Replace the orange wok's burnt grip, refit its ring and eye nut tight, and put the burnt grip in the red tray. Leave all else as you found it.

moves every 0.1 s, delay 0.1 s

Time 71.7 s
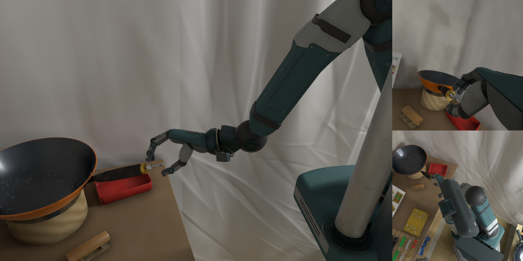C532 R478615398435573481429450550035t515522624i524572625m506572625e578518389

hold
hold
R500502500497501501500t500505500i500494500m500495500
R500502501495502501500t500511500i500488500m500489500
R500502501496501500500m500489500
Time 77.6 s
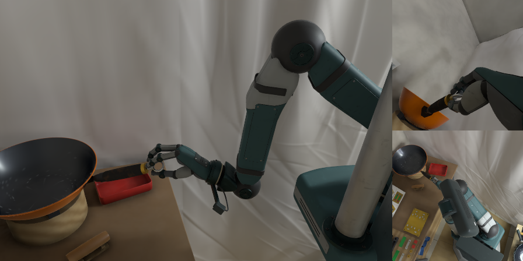C532 R475618398406532509469405509014t515531624i524558626m507563625e549541392

Rt500504500i500499500m500495500
Rt500499500m500495500
Rm500495500
R500501500m500495500
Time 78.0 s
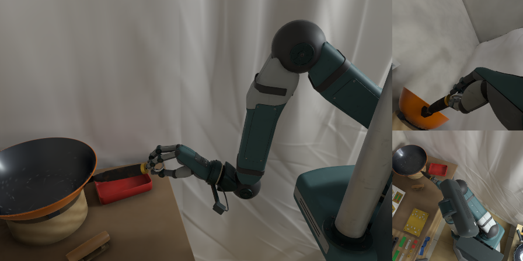C532 R475617398406532509469405509009t515533625i524556626m507557625e549541392

Rt500502500i500498500m499500500
Rt500506499i500496499m500499499
hold
Rt500506498m500498498
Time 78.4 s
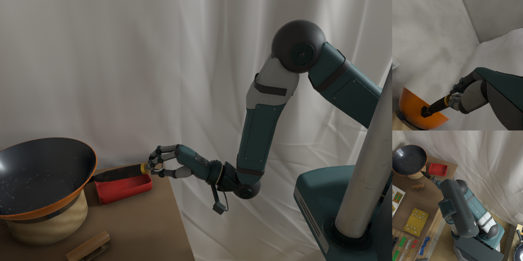C532 R475617398406532509469405509007t515534624i524555626m506556625e549541392

Rt501506498i499497498m500497498
Rt501506498
Ri499496499m500496499
hold
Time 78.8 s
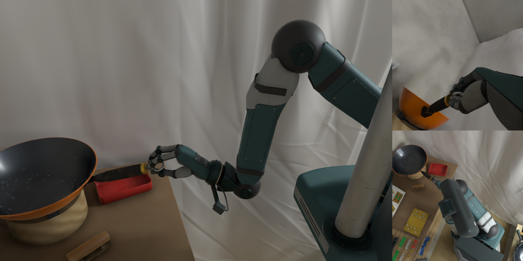C532 R475617398406532509469405509005t515535624i524555625m507556624e549541392

hold
R508498499t500506499
R516496498500500499500
R520499497500500495500
